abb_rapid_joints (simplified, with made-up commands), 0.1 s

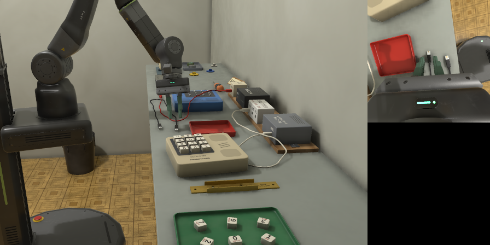R joints 21 39 106 -38 36 120, 434 -284 852, -4 -36 -93, -94 33 -9, 22. Torso joints 413. Base. Camera 75 -1427 1242, 30 89 -33, 95 -32 0
MoveAbsJ [21.0,38.6,106.1,-37.6,35.5,120.1], v10, fine, tool0;
g_MoveTo 21.8;
Set_torso [412.5];
Set_base [0.0,0.0,0.0];

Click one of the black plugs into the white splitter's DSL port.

MoveAbsJ [20.8,41.2,107.1,-41.3,32.8,123.9], v150, fine, tool0;
